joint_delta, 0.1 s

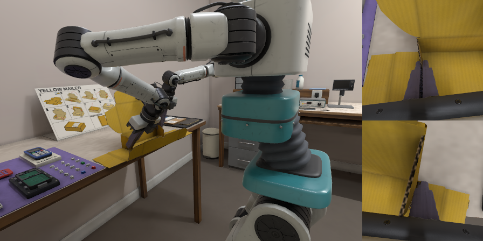R joints 83 21 -95 94 -118 77 -103, 539 -58 47, 35 0 -94, 0 -100 0, 0. L joints 88 36 -118 119 -150 73 -73, 514 152 28, 65 6 -75, 7 -100 -1, 3. Torso joints 346. Base. Camera -100 616 300, 58 -78 -23, -81 -59 -4

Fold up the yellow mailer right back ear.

R502481520494534478476500 L502506497513522478481498 B500500501
